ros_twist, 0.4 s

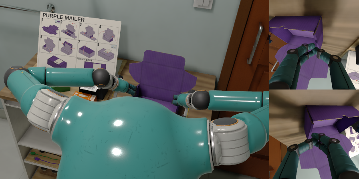R 489 -109 102, 65 32 -69, -17 94 29, 0, tips 0 2 139, 12 1 145, -12 1 145. L 506 104 102, 59 -42 -69, 32 91 -27, 0, tips 0 4 144, 12 -5 146, -12 -4 147. Base. Camera -521 -92 995, 75 13 -64, 21 -98 4

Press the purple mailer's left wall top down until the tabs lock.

right_twist: {linear: {x: 0.000, y: 0.000, z: -0.027}, angular: {x: 0.00, y: 0.00, z: 0.00}}
right_gripper: {position: 0.000}
right_thumb: {thumb_x: 0.000, thumb_y: -0.058, thumb_z: 0.033}
right_index: {index_x: 0.000, index_y: 0.048, index_z: 0.026}
right_middle: {middle_x: 0.000, middle_y: 0.047, middle_z: 0.026}
left_twist: {linear: {x: 0.001, y: 0.009, z: -0.017}, angular: {x: 0.00, y: 0.00, z: 0.00}}
left_gripper: {position: 0.000}
left_thumb: {thumb_x: 0.000, thumb_y: 0.001, thumb_z: -0.003}
left_index: {index_x: 0.000, index_y: 0.000, index_z: 0.000}
left_middle: {middle_x: 0.000, middle_y: 0.000, middle_z: 0.000}
cmd_vel: {linear: {x: 0.000, y: 0.000}, angular: {z: 0.000}}
